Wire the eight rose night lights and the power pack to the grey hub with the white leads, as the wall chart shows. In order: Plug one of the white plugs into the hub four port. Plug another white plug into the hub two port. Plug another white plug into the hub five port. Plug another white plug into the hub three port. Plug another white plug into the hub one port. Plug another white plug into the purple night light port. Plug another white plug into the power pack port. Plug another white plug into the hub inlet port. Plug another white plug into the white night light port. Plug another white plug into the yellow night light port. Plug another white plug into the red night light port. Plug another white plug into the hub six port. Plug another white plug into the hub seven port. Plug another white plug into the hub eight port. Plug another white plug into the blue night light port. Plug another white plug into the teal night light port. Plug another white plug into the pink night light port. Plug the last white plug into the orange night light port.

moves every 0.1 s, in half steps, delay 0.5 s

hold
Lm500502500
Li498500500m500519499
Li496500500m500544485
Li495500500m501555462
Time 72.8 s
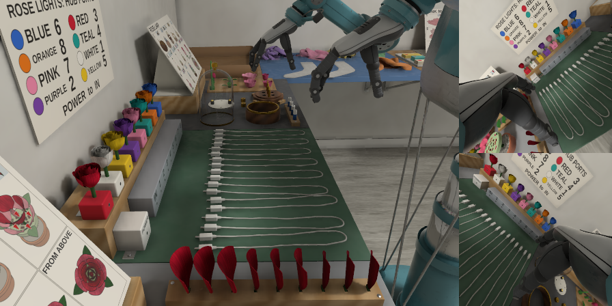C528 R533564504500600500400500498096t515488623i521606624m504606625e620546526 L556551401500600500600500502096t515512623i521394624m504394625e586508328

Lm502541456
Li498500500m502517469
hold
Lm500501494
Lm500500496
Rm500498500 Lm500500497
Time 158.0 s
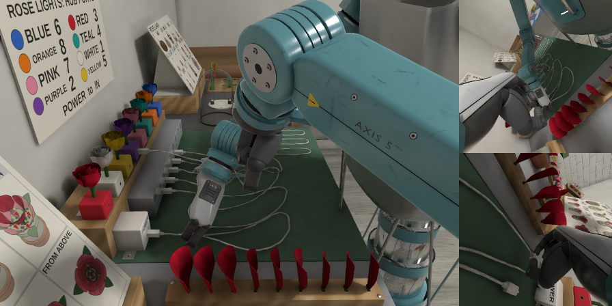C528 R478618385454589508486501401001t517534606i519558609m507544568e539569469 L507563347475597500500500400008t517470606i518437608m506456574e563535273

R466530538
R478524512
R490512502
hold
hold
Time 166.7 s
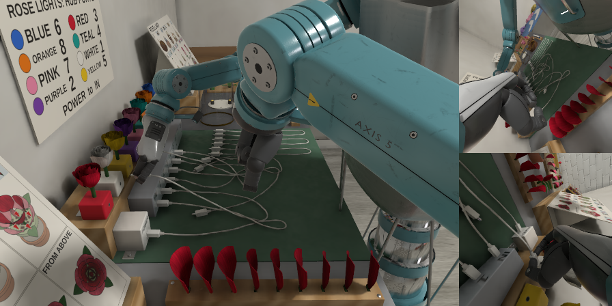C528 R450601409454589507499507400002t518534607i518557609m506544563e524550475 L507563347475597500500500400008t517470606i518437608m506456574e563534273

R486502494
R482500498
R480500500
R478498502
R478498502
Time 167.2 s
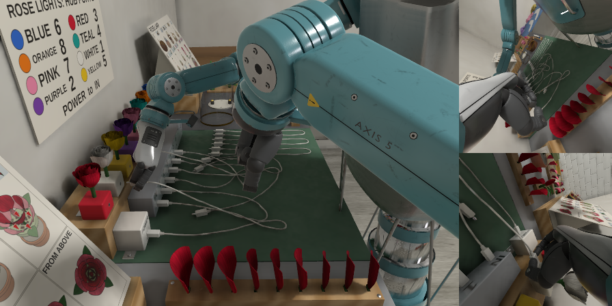C528 R448603404454589503507507401002t518534607i518557609m506544563e522549467 L507563347475597500500500400008t517470606i518437608m506456574e563534273

R474498504
R472498504
R472498504
hold
hold
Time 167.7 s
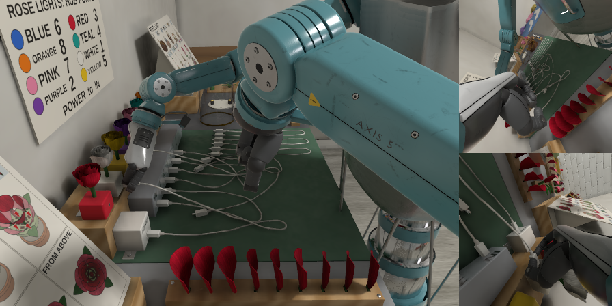C528 R444603403454589503508507401001t520534606i518557609m506544563e521546462 L507563347475597500500500400008t517470606i518437608m506456574e563534273

hold
R494498504
R504500502
R504500502
R504500502
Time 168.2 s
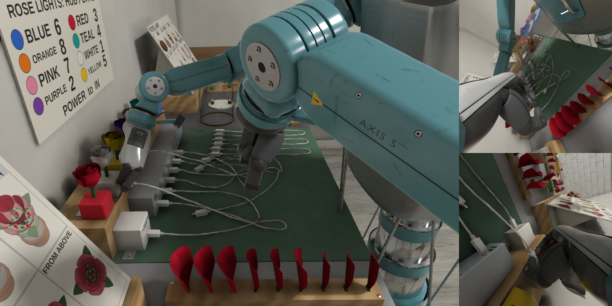C528 R441603403454589503508507401001t522534606i518557608m506544563e520544458 L508563347475597500500500400008t517470606i518437608m506456574e563534273

hold
hold
hold
Rt499511494i502488493m500501500
R500500500t501500500i500499500m500500499
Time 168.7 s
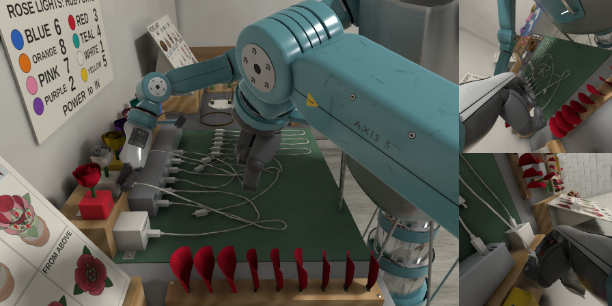C528 R442602404453588503507507401001t521534606i518557609m506544563e520545461 L507563347475597500500500400008t517470606i518437608m506456574e563534273

Rt500499500i500501500m500499500
Rt500498500i500502500m500499500
Rt500497500i500502499
R504500502t500497500i500503500
R530490502498498500500t498496500i499506499m500500504
R560478507498496500500t497499500i499504499m500500506
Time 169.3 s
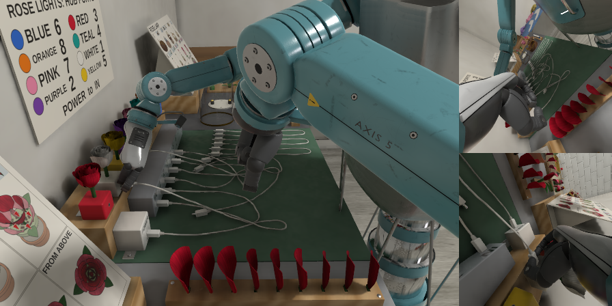C528 R442602404454589503507507401003t522533607i518558609m506544563e520545460 L507563347475597500500500400008t517470606i518437608m506456574e563534273

R576468533498488500500i500502499m500500506
R577466561498478500500t498501500m500500506e529508612
R565474589498470498500m500500505
R553488607496466496500m500500504
R546496617496464496500
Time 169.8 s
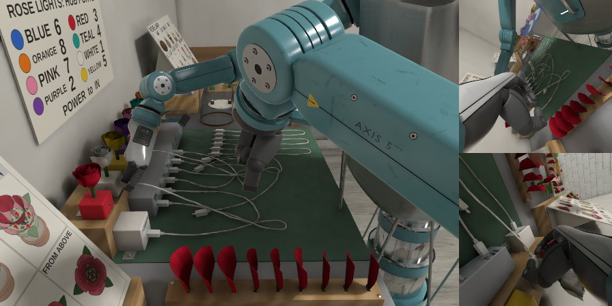C528 R448600404453588502508507401010t520529607i518564608m506543566e522549469 L507563347475597500500500400008t517470606i518437608m506456574e563534273

R544500617496462498500
R542506617496462498500
R541518613496462498500
R535544600496464498500
R529572582496468496500
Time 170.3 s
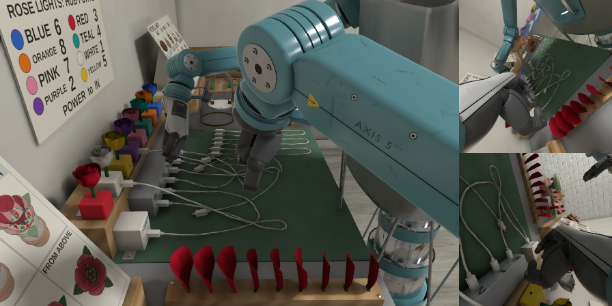C528 R464595427455589488533504406009t518530607i518564608m506543573e532549495 L507563347475597500500500400008t517470606i518437608m506456574e563535273

R521582558498474496500
R514576538500480498500
R508560524500488500500
R506542516500494500500
R502520508
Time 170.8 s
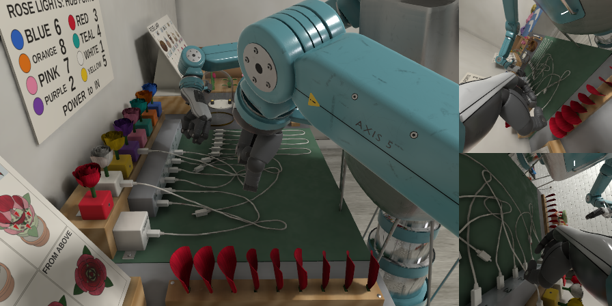C528 R474603453463589472562500421009t518530607i518564608m506543574e540550506 L507563347475597500500500400008t517470606i518437608m506456574e563535273

R500506502
hold
R500500500
hold
hold
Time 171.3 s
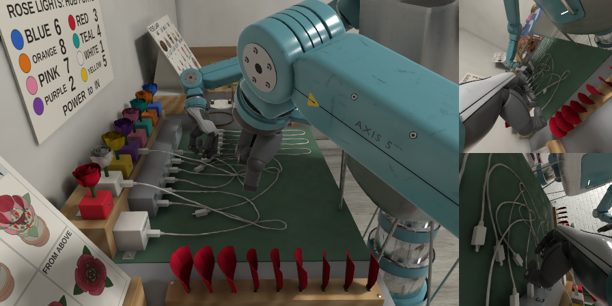C528 R477617459467588467570499428009t518530607i518564608m506543574e539553501 L507563347475597500500500400008t517470606i518437608m506456574e563535273

hold
R498522500
R498544500502500500500
R498552498
R498542500
R500524500
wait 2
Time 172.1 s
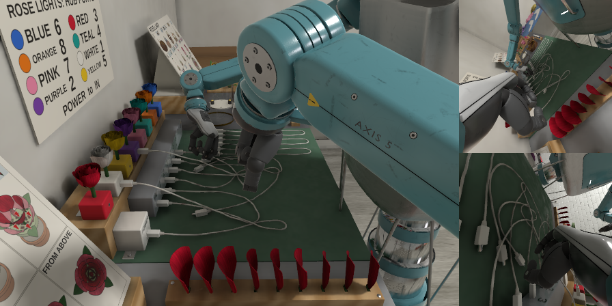C528 R477620459467589467570499428009t518530607i518564608m506543574e538555499 L507563347475597500500500400008t517470606i518437608m506456574e563535273

hold
Rt500505500i500495500
hold
Ri501495500
Ri501495500
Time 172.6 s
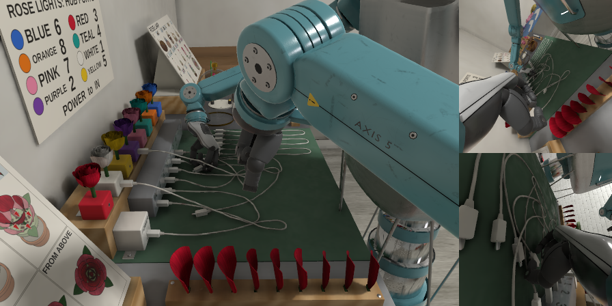C528 R477627459467589468570500428009t518530607i518564608m506543574e537556495 L507563347475597500500500400008t517470606i518437608m506456574e563535273

Rt500500498i500496498
Rt501509494i502489493m500500498
Rt502518489i504482488m500500497
Rt502520488i504481487m500500497
R500480500500502500500m500500497e506490518
R502444498500504500500t502520488i504480487m500500497e517482544
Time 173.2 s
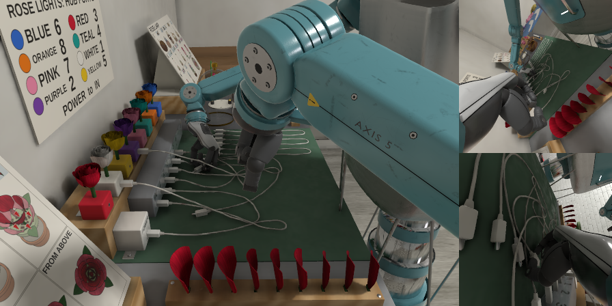C528 R477627459467589468570500428002t518534607i519559609m506543574e537556495 L507563347475597500500500400008t517470606i518437608m506456574e563535273

R510412496500512502500m500500497e535476568
R522394488500522502500i504480486m500500497e551472581
R532386478502530502500
R540384461502538502500t503520487m500500497
R533398438500542502500
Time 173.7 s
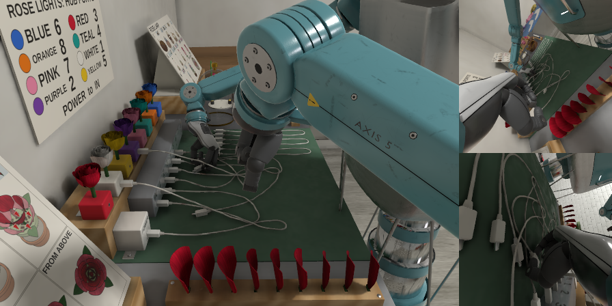C528 R476624459467589469569500427001t518534606i519558608m506543570e538554499 L507563347475597500500500400008t517470606i518437608m506456574e563535273

R519436402500544500500
R489474386502546500500m500501498
R445502397502546500500
R409518425500542502500
R395528455502534502500
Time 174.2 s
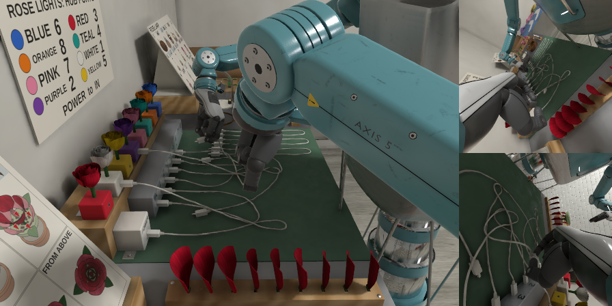C528 R483596453458589481548504412001t518534606i518558609m506543565e550546517 L507563347475597500500500400008t517470606i518437608m506456574e563535273

R398530477502526502500
R406528489502518500500
R420528495500510500500
R440526499
R460520501
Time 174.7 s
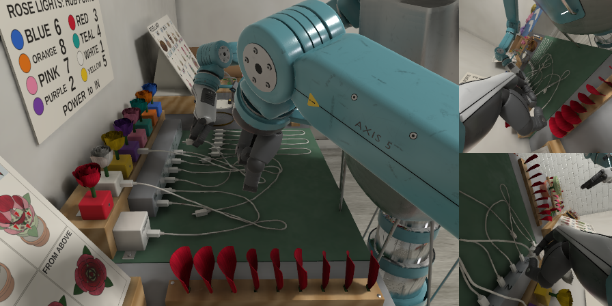C528 R471593430453588500511506401001t518534606i518558609m506544563e538551502 L507563347475597500500500400008t517470606i518437608m506456574e563535273

hold
hold
hold
hold
hold
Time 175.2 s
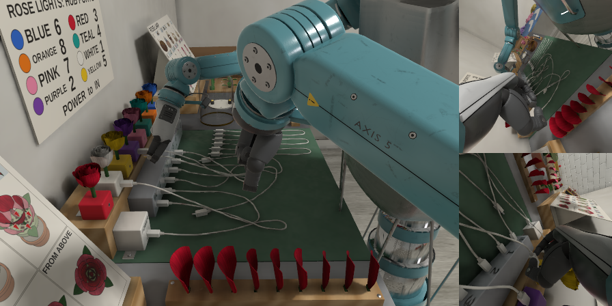C528 R451600428454588506500506400002t518534606i518558609m506544563e529551488 L507563347475597500500500400008t517470606i518437608m506456574e563535273

R496506484502496500500
R492512470502494498500
R488510470
R486506482500498500500
R484502494
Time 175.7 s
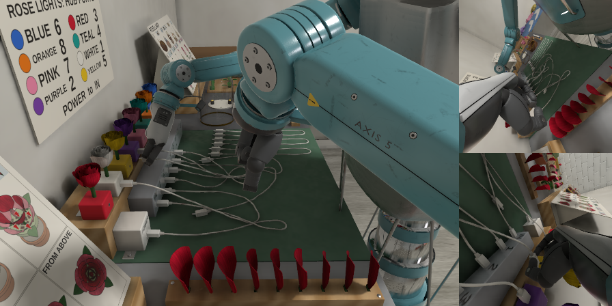C528 R450601428453588506500506400002t518534606i518558609m506544563e529551487 L507563347475597500500500400008t517470606i518437608m506456574e563535273

R484500498
R482498500
R480498500
R476498502
R472498504
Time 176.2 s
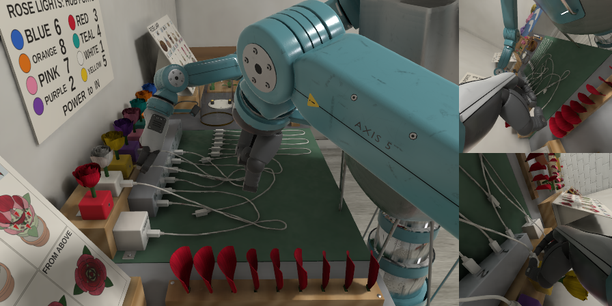C528 R447603423454589505503507400002t518534606i518558609m506544563e526551480 L507563347475597500500500400008t517470606i518437608m506456574e563535273

R470498506
R472500506t498520487m500501500
Rt499520488
hold
hold
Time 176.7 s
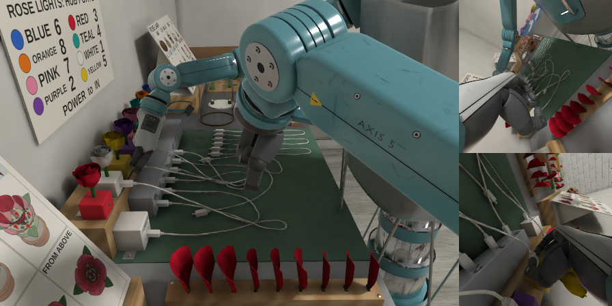C528 R443602422454589505504507400001t521534606i518558608m506544563e523549476 L508563347475597500500500400008t517470606i518437608m506456574e563535273

hold
R494500504
R502500504
R504502504
hold
hold
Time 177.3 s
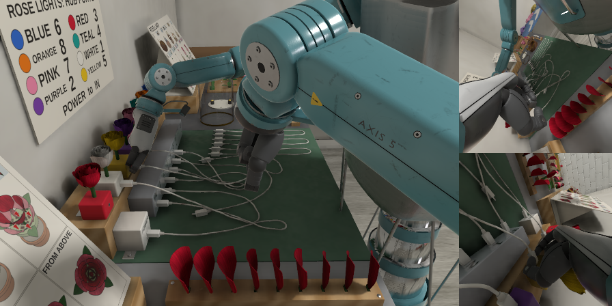C528 R441602423454589505504507400002t522534606i519557608m506545563e522548474 L508563347475597500500500400008t517470606i518437608m506456574e563535273

R502500502
hold
hold
R500502502t499511494i502489493 L488520528
Rt501500500i500499500 L477540558500500502500
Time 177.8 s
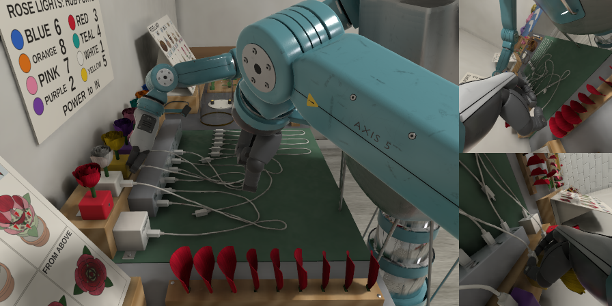C528 R442602423453588505503507400002t521535606i518558608m506545563e523549476 L507563347475597500500500400008t517470606i518437608m506456574e563535273

Rt500499500i500501500 L465558582500498504500
Rt500498500i500502500 L459566593500496508500
Rt500497501i500502500 L459570601500494510500
R504498500t500496501i500503500 L459570601500494512500
R534486502t500497500i499504500 L459570601500494514500
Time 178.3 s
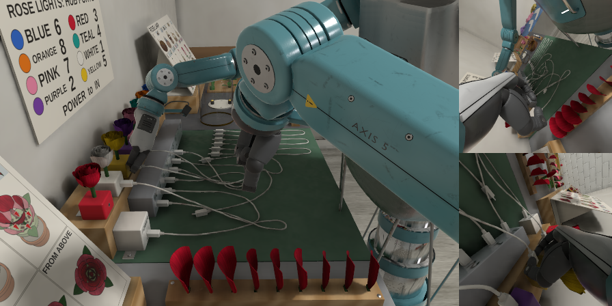C528 R442602423453588505503507400002t521534606i518558609m506545563e523549475 L506566350475597500499500400008t517470606i518437608m506456574e558540277

R570472505500500498500t499499499i499504499m500499502e531508574 L459572601500494514500
R594456521498500494500t498500499i500502499m500499506e539502596 L459572603500494514500
R604444537498502490500t497500500 L459572603498494514500
R603438553496502486500m500500506 L459572601498494512500
R597432563496502484500m500500506 L459570599500494512500
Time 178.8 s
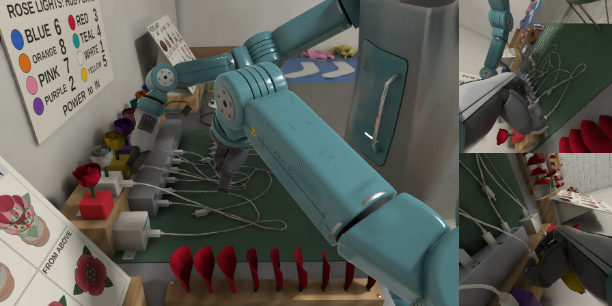C528 R443602423454588505503507400008t521530607i518561609m506545563e525550479 L495583375469595499503500400008t517470606i518437608m506456574e546557297

R593432567496502484500t499500500 L463564590500494510500
R593432567496502484500 L469554576500496508500
R593430567496502484500m500500501 L477540556500498506500
R591432567496502484500 L482528536
R585438561496502486500 L490514518
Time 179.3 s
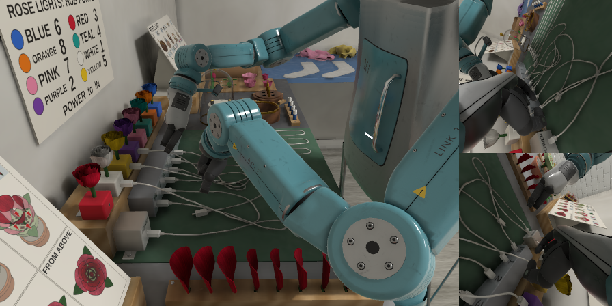C528 R467589432459591504502505400009t518530607i518564608m506544570e537547504 L483602401459591496509499400008t517470606i518437608m506456574e540568322

R575446553496502488500
R555460539
R536472526500500494500 L500502498500500502500
R518486514
hold
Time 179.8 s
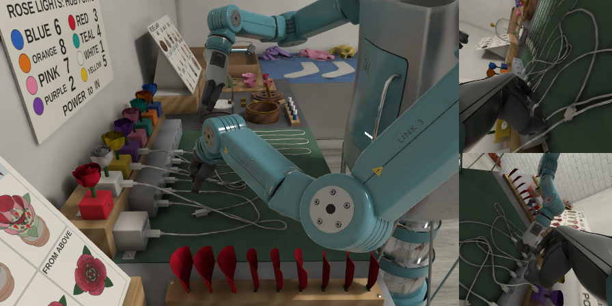C528 R492571449471596502500502400009t518530606i518564608m506544574e553536524 L477613417455589494511499401008t517470606i518437608m506456574e539569337

hold
hold
L492516500
L484534498500502500500
L482540498502504500500
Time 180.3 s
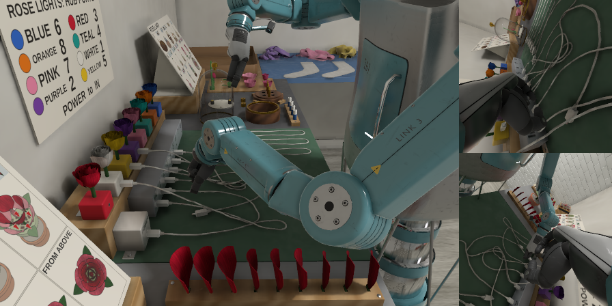C528 R503564457475597501499501400009t518530606i518564608m506544574e561530530 L476614417454589495511500401008t517470606i518437608m506456574e539570337

L488536492502506500500
L496526480500500500500
L500514464500492500500
L501508456500482500500
L503508456500476500500
